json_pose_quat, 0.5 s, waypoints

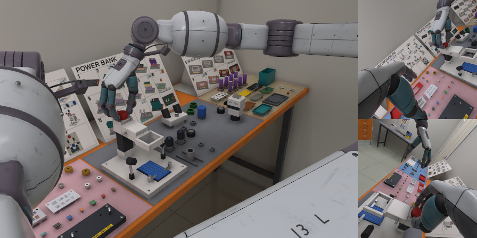R 830 128 186, 1 1 -100, 9 100 1, 29, tips 21 35 153, 30 86 155, 6 83 155. L 726 419 224, 0 0 -100, -94 34 0, 119, tips 22 14 152, 30 -130 154, 6 -130 154. Base. Camera 129 645 608, 59 -66 -47, -75 -66 -2
{"right": {"position": [0.830, 0.128, 0.186], "rotation": [0.004, 0.045, 0.999, 0.006], "gripper": 0.029, "thumb": [0.021, 0.035, 0.153], "index": [0.030, 0.086, 0.155], "middle": [0.006, 0.083, 0.155]}, "left": {"position": [0.726, 0.419, 0.224], "rotation": [0.001, 0.576, -0.817, -0.002], "gripper": 0.119, "thumb": [0.022, 0.014, 0.152], "index": [0.030, -0.130, 0.154], "middle": [0.006, -0.130, 0.154]}, "base": [0.000, 0.000, 0.000]}

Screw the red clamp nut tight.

{"right": {"position": [0.829, 0.128, 0.186], "rotation": [0.003, 0.059, 0.998, 0.005], "gripper": 0.010, "thumb": [0.023, 0.052, 0.149], "index": [0.030, 0.072, 0.152], "middle": [0.006, 0.074, 0.152]}, "left": {"position": [0.725, 0.419, 0.224]}}
